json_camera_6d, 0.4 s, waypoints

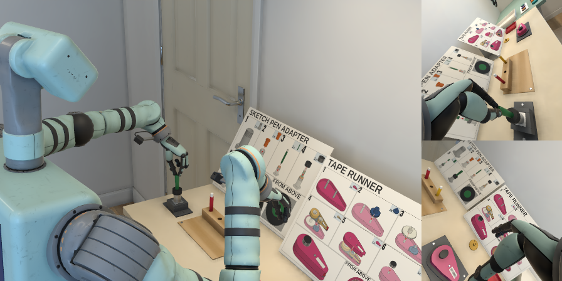R 127 188 1180, 0 92 38, 75 -25 61, 81, tips 13 -10 103, 18 89 104, 3 90 105. L -105 100 1643, 0 92 39, -95 -12 28, 0, tips 12 -32 105, 13 -46 106, 5 -36 62. Camera 851, 0 -92 -38
{"right": {"position": [0.127, 0.188, 1.180], "rotation": [-0.660, -0.289, 0.693, 0.751, -0.249, 0.612], "gripper": 0.081, "thumb": [0.013, -0.010, 0.103], "index": [0.018, 0.089, 0.104], "middle": [0.003, 0.090, 0.105]}, "left": {"position": [-0.105, 0.100, 1.643], "rotation": [-0.309, 0.368, -0.877, -0.951, -0.121, 0.284], "gripper": 0.000, "thumb": [0.012, -0.032, 0.105], "index": [0.013, -0.046, 0.106], "middle": [0.005, -0.036, 0.062]}}

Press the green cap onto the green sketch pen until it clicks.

{"right": {"position": [0.128, 0.188, 1.182], "rotation": [-0.661, -0.289, 0.693, 0.751, -0.248, 0.613], "gripper": 0.081, "thumb": [0.013, -0.010, 0.103], "index": [0.018, 0.089, 0.104], "middle": [0.003, 0.090, 0.105]}, "left": {"position": [-0.105, 0.103, 1.644], "rotation": [-0.310, 0.366, -0.877, -0.951, -0.124, 0.284], "gripper": 0.000, "thumb": [0.013, -0.029, 0.104], "index": [0.013, -0.050, 0.105], "middle": [0.005, -0.037, 0.063]}}
